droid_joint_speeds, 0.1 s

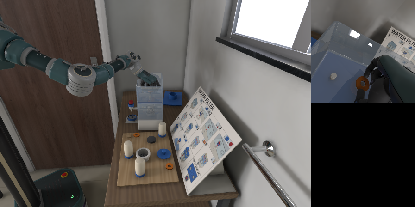R joints 54 40 -56 79 25 -81 83, 670 -294 195, 8 4 -100, 65 -76 2, 17, tips 17 24 107, 17 67 108, 6 44 64, -10 42 57, -22 41 53. Torso joints 794. Base. Camera 138 -1043 628, 53 70 -49, 80 -60 0

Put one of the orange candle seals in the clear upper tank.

[0.00, 0.00, 0.00, 0.00, 0.00, 0.00, 0.00, 0.98, 0.000, 0.000, 0.000, 0.000, 0.000, 0.000, 0.000, 0.000, 0.000, 0.000, 0.000, 0.000, 0.000, 0.000, 0.000, 0.000, 0.000, 0.000, 0.00]
